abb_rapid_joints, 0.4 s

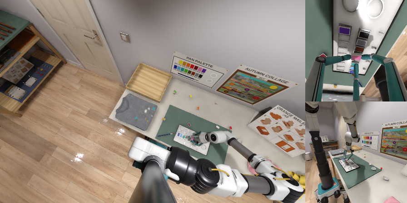R joints 60 76 -109 112 -96 41 50, 260 -245 866, -8 33 -94, -94 29 18, 27, tips 0 -22 199, 18 12 199, -13 8 197. Torso joints 540. Base. Camera 24 12 2039, 33 15 -93, 40 -92 -1
MoveAbsJ [59.9,76.2,-108.8,112.3,-96.0,41.1,50.0], vmax, fine, tool0;
g_MoveTo 26.8;
Set_thumb [0.0,-22.3,198.8];
Set_index [18.4,11.7,199.4];
Set_middle [-13.0,7.8,197.5];
Set_torso [540.3];
Set_base [0.0,0.0,0.0];

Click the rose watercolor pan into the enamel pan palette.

MoveAbsJ [60.9,75.8,-111.3,104.4,-89.3,34.5,51.7], vmax, fine, tool0;
g_MoveTo 11.8;
Set_thumb [0.0,-17.2,197.8];
Set_index [13.0,4.9,197.3];
Set_middle [-12.8,8.0,197.3];
Set_torso [539.2];
